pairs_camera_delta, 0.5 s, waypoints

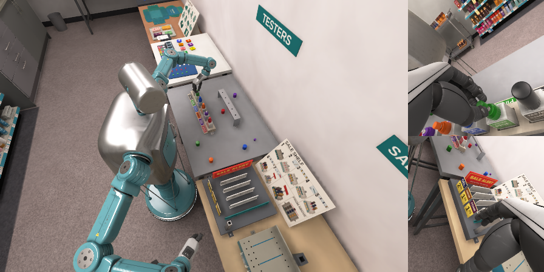R -55 478 797, 2 56 83, 54 -70 47, 96, tips 15 -12 123, 24 105 124, 4 106 125. L -48 -347 1432, -2 59 81, 78 -50 38, 5, tips 16 -37 124, 24 -58 126, 6 -57 125. Base. Camera 1114, -2 -56 -83

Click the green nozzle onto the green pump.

R: position x=+0 y=+0 z=+0 rotation rx=+0.1 ry=+0.0 rz=+0.1 thumb thumb_x=+0 thumb_y=+0 thumb_z=+0 index index_x=-1 index_y=+0 index_z=+0 middle middle_x=+0 middle_y=+0 middle_z=+0 | L: position x=+0 y=+3 z=+4 grip=-5 thumb thumb_x=+3 thumb_y=-16 thumb_z=-6 index index_x=-2 index_y=+9 index_z=-3 middle middle_x=+0 middle_y=+7 middle_z=-3 | base forward=+0 left=+0 turn_left=+0.0
